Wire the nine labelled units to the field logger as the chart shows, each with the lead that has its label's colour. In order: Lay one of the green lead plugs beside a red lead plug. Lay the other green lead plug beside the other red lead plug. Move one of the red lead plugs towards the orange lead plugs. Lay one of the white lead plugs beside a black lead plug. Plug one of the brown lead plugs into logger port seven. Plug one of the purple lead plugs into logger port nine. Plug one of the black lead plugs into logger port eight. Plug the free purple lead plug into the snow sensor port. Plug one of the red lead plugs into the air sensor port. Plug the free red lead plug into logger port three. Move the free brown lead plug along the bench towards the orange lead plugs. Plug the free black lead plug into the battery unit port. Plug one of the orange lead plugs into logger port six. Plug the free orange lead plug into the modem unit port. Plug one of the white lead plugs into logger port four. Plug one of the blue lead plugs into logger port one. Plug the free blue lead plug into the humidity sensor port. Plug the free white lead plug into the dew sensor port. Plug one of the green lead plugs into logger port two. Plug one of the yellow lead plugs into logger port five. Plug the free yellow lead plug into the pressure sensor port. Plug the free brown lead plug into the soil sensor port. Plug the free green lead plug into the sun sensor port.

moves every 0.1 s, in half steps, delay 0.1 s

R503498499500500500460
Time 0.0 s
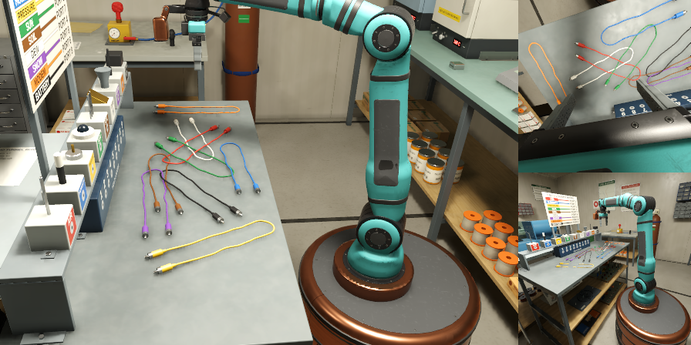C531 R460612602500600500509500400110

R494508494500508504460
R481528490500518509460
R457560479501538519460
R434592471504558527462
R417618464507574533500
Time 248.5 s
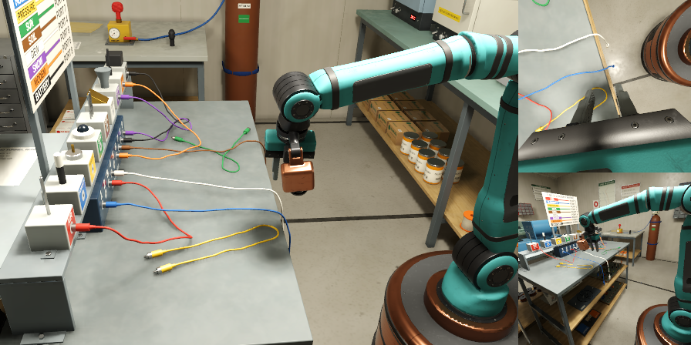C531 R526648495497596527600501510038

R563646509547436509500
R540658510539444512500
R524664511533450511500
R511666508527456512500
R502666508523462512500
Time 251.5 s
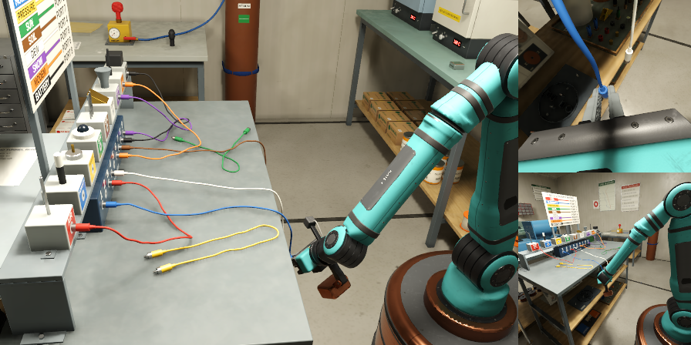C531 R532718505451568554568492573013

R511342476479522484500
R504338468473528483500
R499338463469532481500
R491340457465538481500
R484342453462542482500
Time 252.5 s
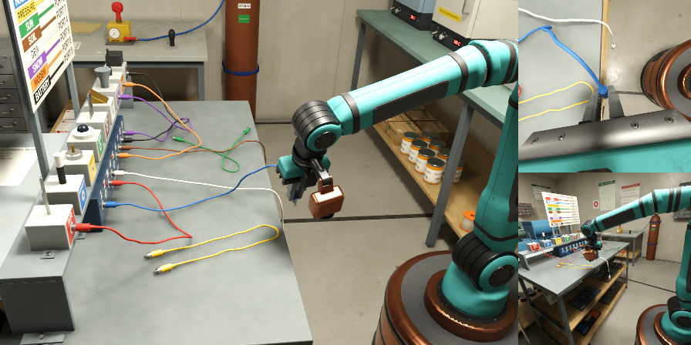C531 R528653489491596527594499534013

R411372438441568496500
R396386440442572503500
R385402440442574507500
R374424443445578514500
R365446448449580518500
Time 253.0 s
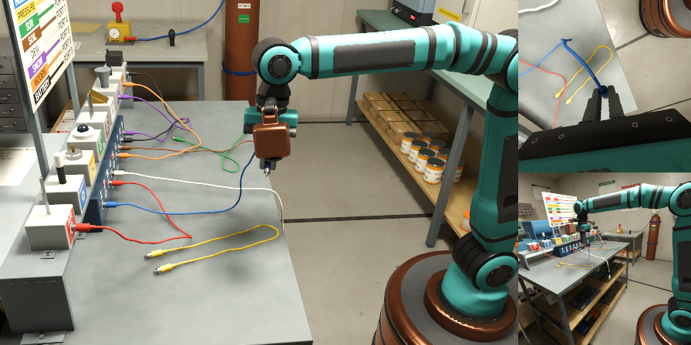C531 R509627475497599487599501485013

R355472454455584521500
R348496457462586525500
R343518463467588528500
R341536467475586530500
R340550473481582526500
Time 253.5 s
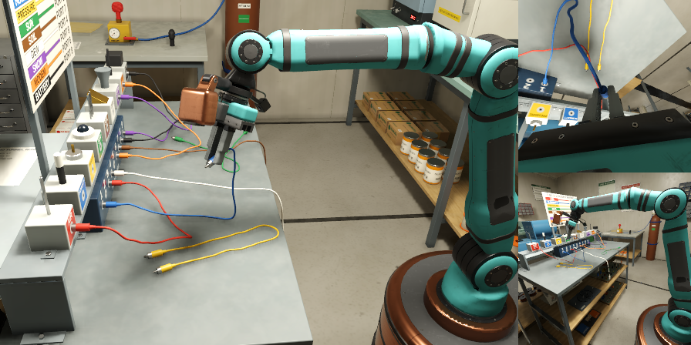C531 R482620466472590466577500436013

R339560475487578525500
R339562479491570520500
R343560479496562516500
R356550484499546511500
R374538485501532507500
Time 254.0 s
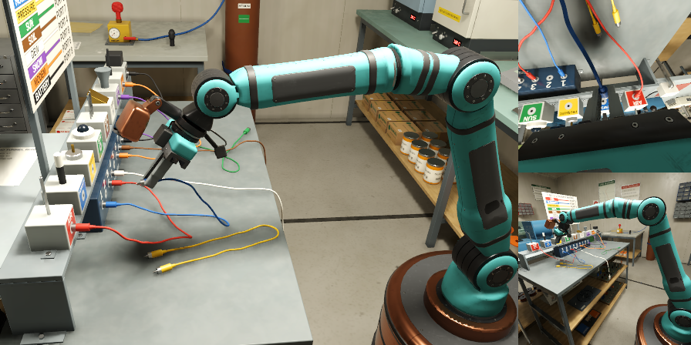C531 R445632459440579483527499404013

R404522489500518504500
R433510494
R464502499
R486500501
hold
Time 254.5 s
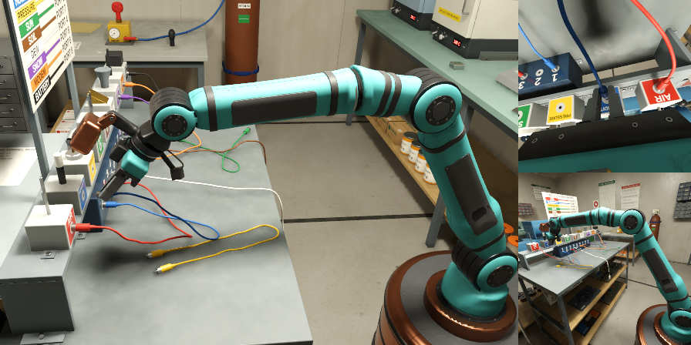C531 R425637457437577492513500401013

hold
R495500502501502503500
R490502501502502505500
R486502501
R484500500
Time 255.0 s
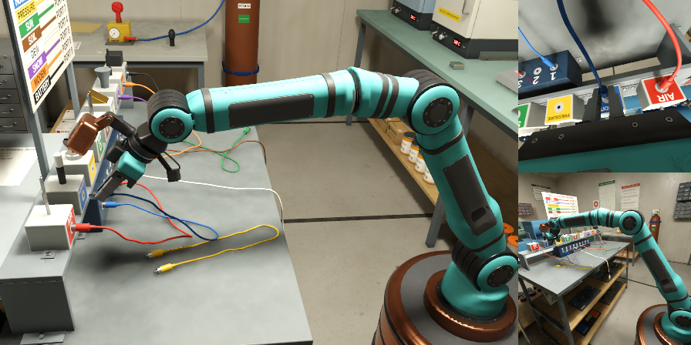C531 R424638457435576492512500401013

R484498500499500502500
R482498499
R482496499
R480496499
R478498499
